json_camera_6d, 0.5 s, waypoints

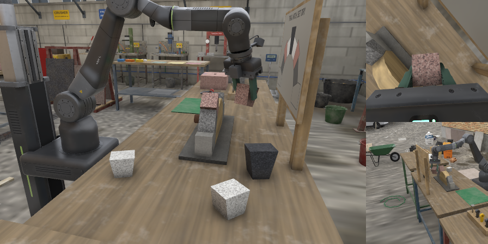R 207 -91 802, 25 83 50, 64 24 -73, 50. Base. Camera 333, 1 -95 -32
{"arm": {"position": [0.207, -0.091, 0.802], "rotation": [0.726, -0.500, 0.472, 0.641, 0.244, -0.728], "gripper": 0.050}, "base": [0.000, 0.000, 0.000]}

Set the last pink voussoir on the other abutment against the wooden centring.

{"arm": {"position": [0.149, -0.162, 0.893], "rotation": [0.389, -0.325, 0.862, 0.921, 0.123, -0.369], "gripper": 0.040}, "base": [0.000, 0.000, 0.000]}
